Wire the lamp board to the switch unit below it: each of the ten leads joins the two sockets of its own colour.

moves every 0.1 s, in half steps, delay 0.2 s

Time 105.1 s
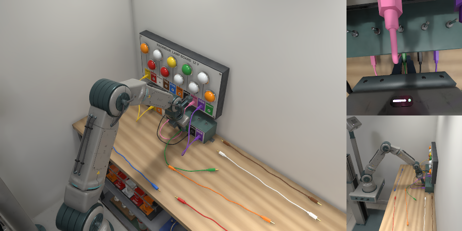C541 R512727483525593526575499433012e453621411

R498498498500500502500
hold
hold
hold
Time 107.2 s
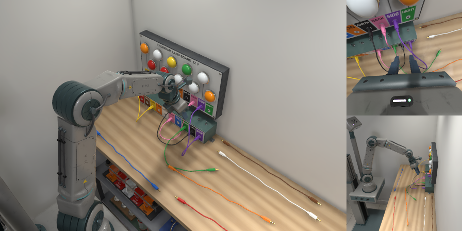C541 R512688463536590525559499419027e440605384

R583548409504546489500
R579562415502544488500e507512542
R570580429502538488500e511522566
R557596443500532490500e518532581
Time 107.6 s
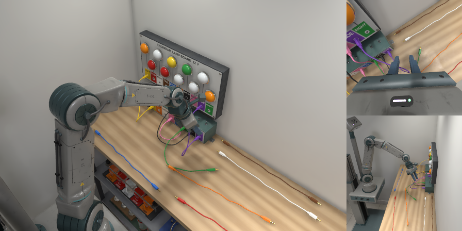C541 R528693443549586514529499404027e440605381

R542606458500520492500
R529604471
R513590486500502498500
R505572495500500500495
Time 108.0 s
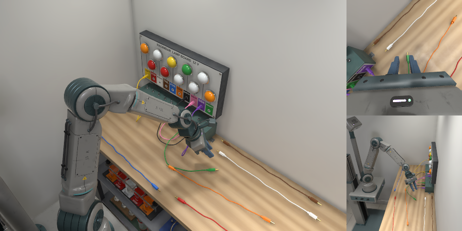C541 R539711431557582503507499400027e443610395

R502544498500500500500
hold
R500502500
hold
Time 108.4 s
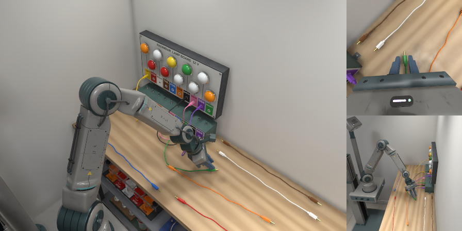C541 R541726429558582503506499400022e448617406

hold
hold
R498508500
R498518500500498500500
R498528500
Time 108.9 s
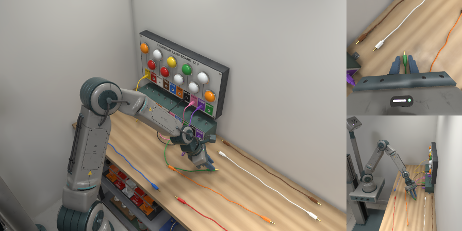C541 R541726429558582503506499400022e448617406

R500528498
R500522500
R500512500
R500504500
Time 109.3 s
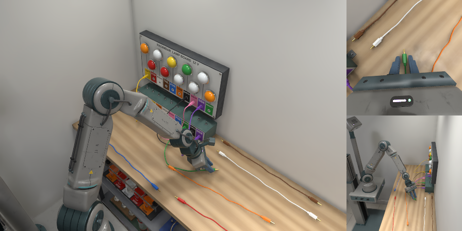C541 R541731429558582503507499400022e449619409

hold
R500500500500500500478
hold
R500500500
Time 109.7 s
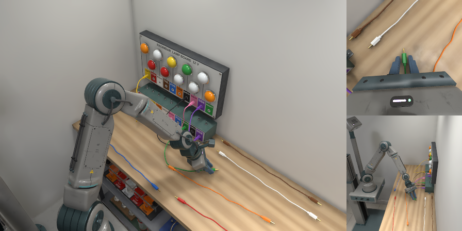C541 R541732429558582503507499400022e449620411

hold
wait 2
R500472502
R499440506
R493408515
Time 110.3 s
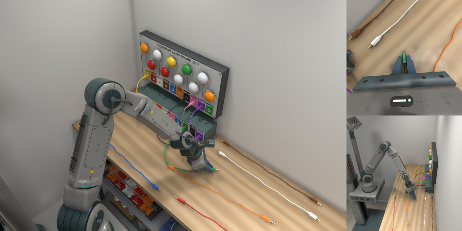C541 R541732429558582503507499400012e449620411

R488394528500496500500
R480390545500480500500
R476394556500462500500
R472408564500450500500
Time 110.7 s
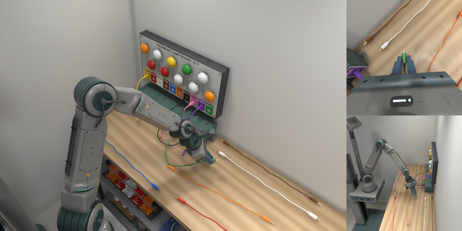C541 R540717432558582504508499400014e444613400

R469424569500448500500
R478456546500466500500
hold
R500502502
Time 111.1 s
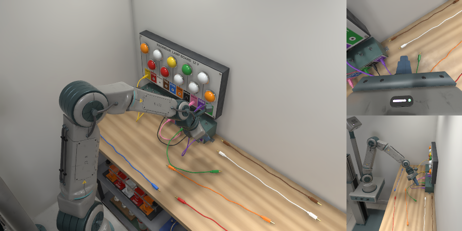C541 R534698444554582520537498407000e443606384

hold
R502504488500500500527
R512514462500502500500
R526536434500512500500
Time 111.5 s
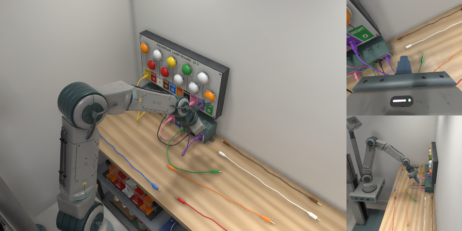C541 R533696446553582524543499410000e443606383

R539566420500530500500
R544592427500544500500
R540604445500548500500
R532600464500542500500
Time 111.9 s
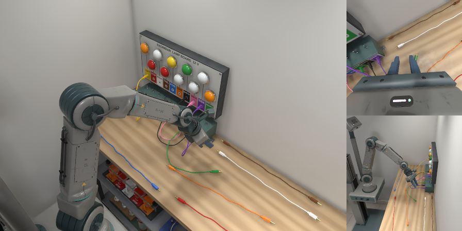C541 R538702435554582519534499406027e445606384

R519586479500528500500
R508562491500514500495
R501532496
hold
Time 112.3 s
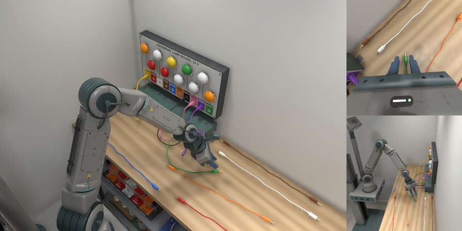C541 R544722427557582503507499400027e449615403

hold
hold
hold
hold
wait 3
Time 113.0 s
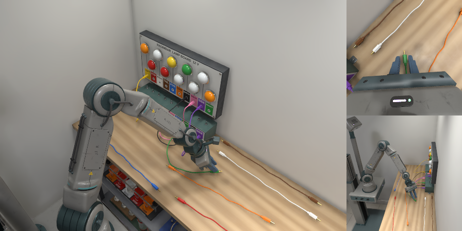C541 R544726427557582502505499400022e450617406

R500510498500496500500
R502518498
R503528496498496498500
R502528500
R498524502
R500514500
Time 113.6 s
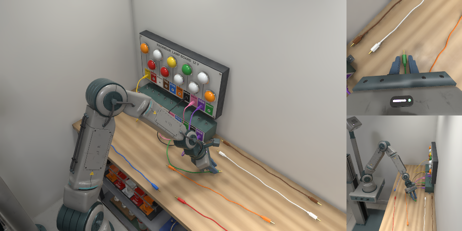C541 R545729426558582503507499400022e451619408

hold
hold
R500500498500500502478
hold
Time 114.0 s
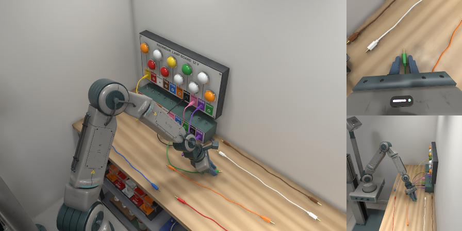C541 R545733427558581503508498400022e452621410

hold
R500500502
hold
hold
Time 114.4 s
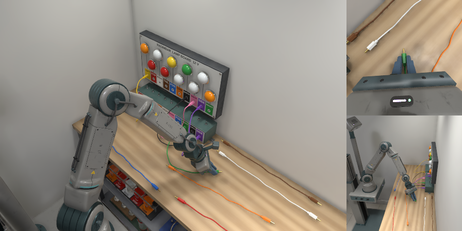C541 R545733426558582503508498400012e452620410

hold
R500470502
R497436504
R494400509
R492384517500498498500
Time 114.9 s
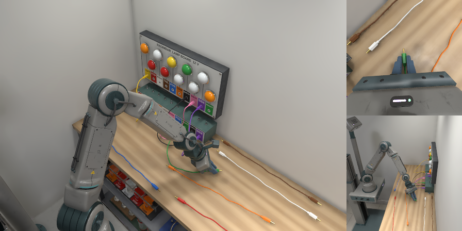C541 R545729427558582503508498400012e452620409

R487378532500484500500
R478380546500470500500
R469390561500456500500
R459406577500446500500
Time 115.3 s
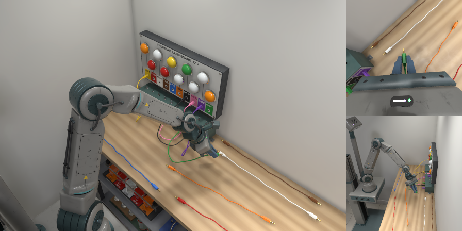C541 R542706431557582507515498401012e445610395

R450432594500440500500
R445458605502440500500
R450496610500446500500
R463524609500452500500
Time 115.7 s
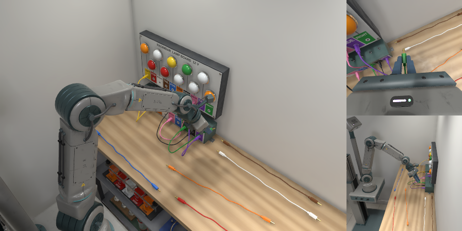C541 R534689447551582527550498413012e443605380

R491538592500466500500
R513534572502480500500
R525522548502490500500
R522512531
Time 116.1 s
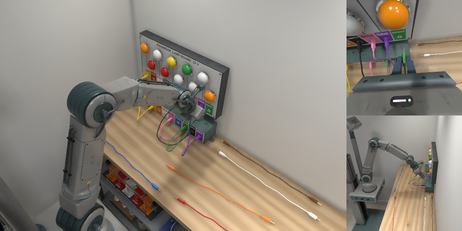C541 R529693468541582540572498431012e448607386

R513504515
hold
hold
hold
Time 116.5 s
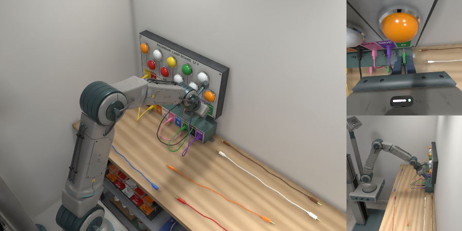C541 R533696474540582542574498433012e454611391

hold
R504498503
R507498506
R509500508
R509500508
R509500508
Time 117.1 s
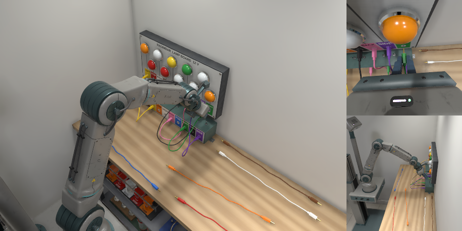C541 R533695474540582542574498433012e454611392

R509500508
R508500510
R510498510500502500500
R510498510
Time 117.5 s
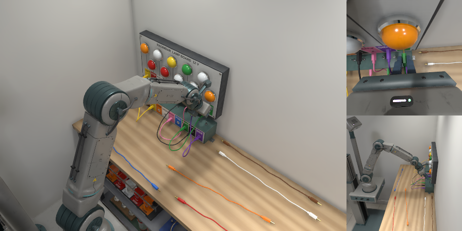C541 R535696476539582542574498433012e455612393

R512498511503500496500
R512498511
R512498511505500495500
R515496515
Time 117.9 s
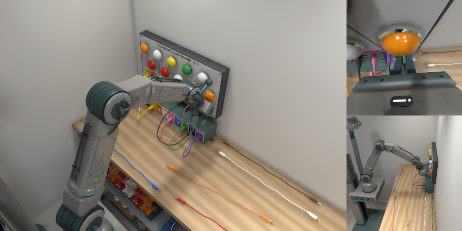C541 R536696477539582541574498433012e456613395

R517496516508500493500
R518496520508500493500
R515496515508502493500
R514496513
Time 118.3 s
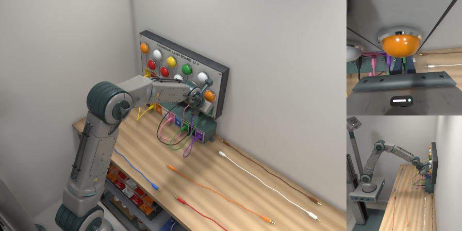C541 R537696478540582542574498433012e457614395

R512496511505500495500
R509496508503500496500
R507496506502500498500
R504498503
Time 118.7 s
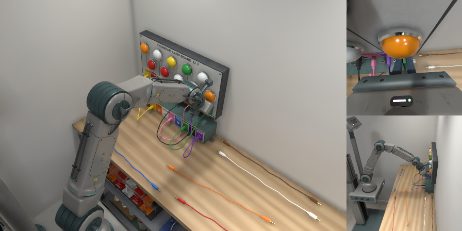C541 R537696478541581543574498433012e457614395

R502498500500500500500
R498498498
R497498495498500502500
hold
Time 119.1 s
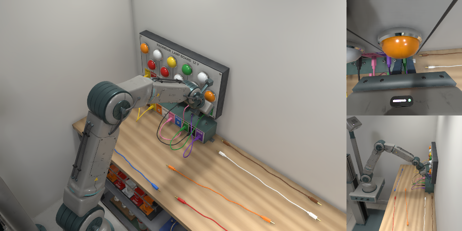C541 R537696478540581543574498433012e457613395

hold
hold
R498498498500500500500
hold
hold
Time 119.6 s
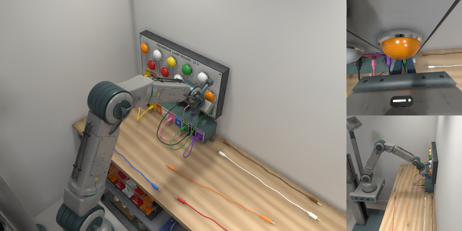C541 R537696478540582542574498433012e457613395

R498498498
R500500500
hold
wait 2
R500500500500500500515
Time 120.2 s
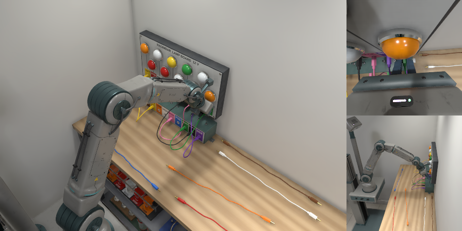C541 R537696478540582542574498433012e457614395

hold
hold
hold
R495494495
R482478478
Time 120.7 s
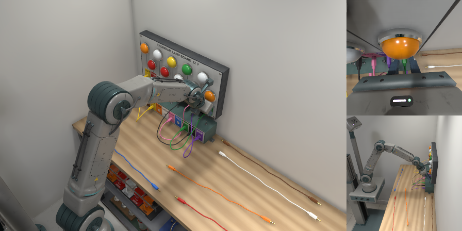C541 R537696478540582542574498433027e457614395

R466460458498494502500
R452442439498480502500
R446436427497464504500
R443438421495452503500
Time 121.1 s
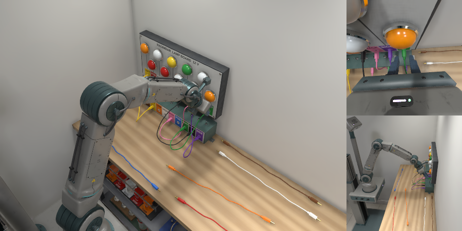C541 R533690473538582543576498435027e454611391

R441448420491444504500
R442464424491442504500
R446476425491442504500
R448492426489442504500
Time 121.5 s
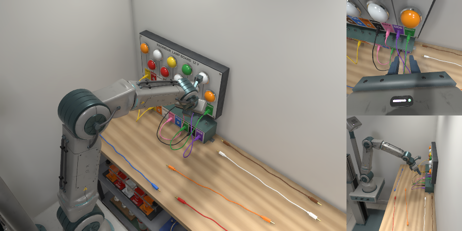C541 R522680459524584549591498459027e447604373

R448508428489442502500
R452530435489442502500
R459548442490442500500
R467564454488442499500
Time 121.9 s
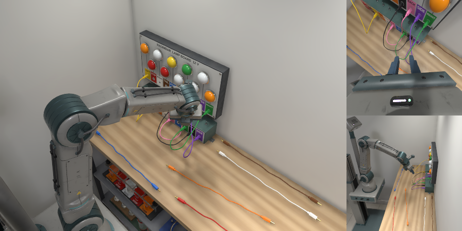C541 R511678445503588548600498498027e442602366

R471576463488442498500
R478586471490442498500
R483592476491442496500
R486602481493444494500
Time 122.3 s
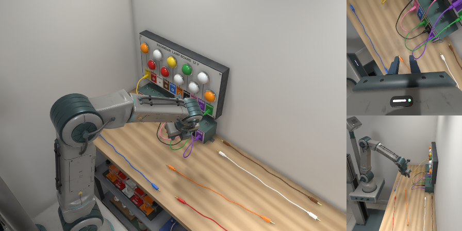C541 R503692434484591537591499542027e445603367

R487606485493446494500
R490606490495452495500
R495596493496462497500
R497578495498476498500
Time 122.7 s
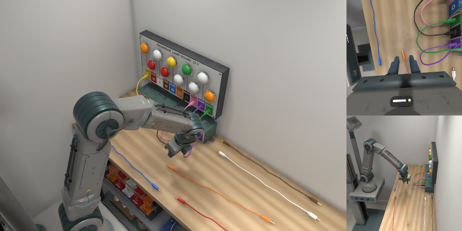C541 R500712430475594524568500573027e455606373

R498558498500490498495
R500530500
R500510498500500500500
hold
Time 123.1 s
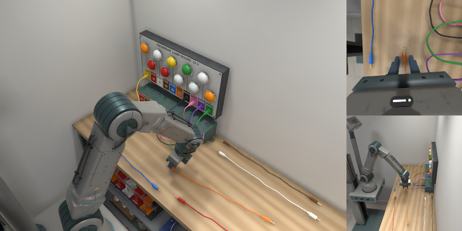C541 R500727430473594519556499583022e465611379

hold
hold
R500508500500502500500
R498518500
R498528498
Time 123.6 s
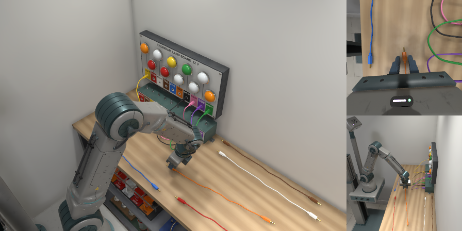C541 R500727430473594519556500583022e466611379

R500528498
R500522500
R500512500
R500504500
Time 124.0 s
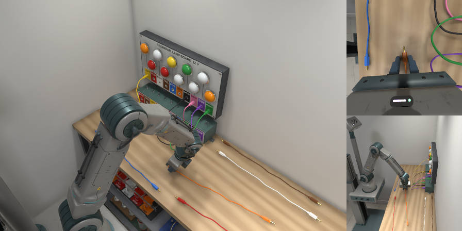C541 R500732429472594519557500582022e468613381

hold
R500500500500500500478
R500500500
hold
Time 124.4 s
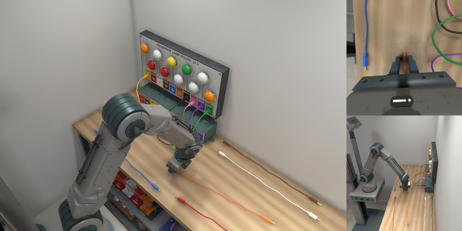C541 R500734429473594519557500582022e469613381

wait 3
R497472504
R491442506
R474412517
R455402527
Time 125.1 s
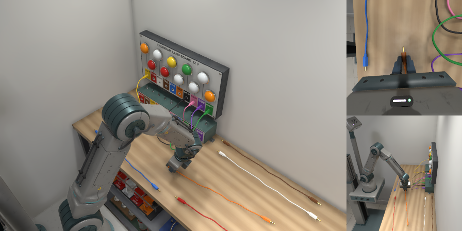C541 R499732430472594519557500582012e468613381

R436402542
R419414546
R407428552
R401438555500504502500
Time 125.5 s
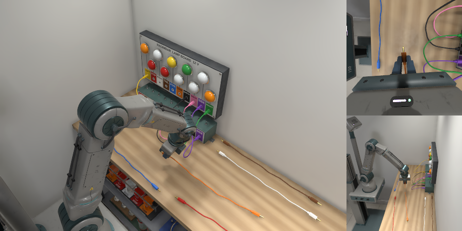C541 R494716434473594519557499582012e455606375

R400448559500520500500
R401456561502536500500
R415464562502550500500
R433470564500556500500
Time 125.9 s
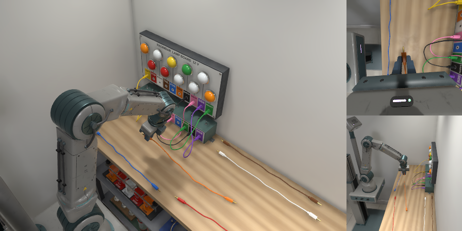C541 R475702445473594520559500581012e442603371

R453472570500560502500
R466474573502560502500
R482476574502560500500
R493478572500560500500
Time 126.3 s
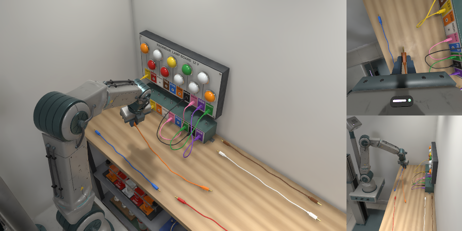C541 R458694459484594529586499552012e436602369

R503480572500562500500
R513482574500562500500
R521484574500560500500
R526486573500560500500
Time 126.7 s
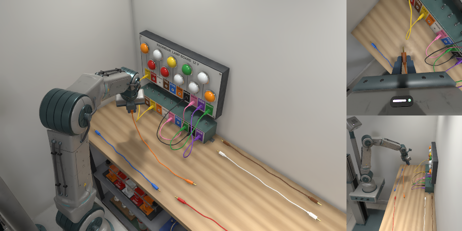C541 R456690472495594533598499518012e437603375

R531490574502562500500
R537494575502562500500
R548504582500560500500
R554514583500556500500
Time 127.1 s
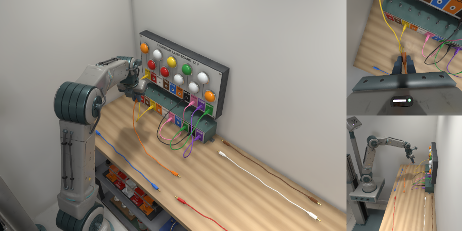C541 R462686489511594532596499471012e440606387

R553536570500544498500
R544558552502528498500
R527584528502514500500
R511606508
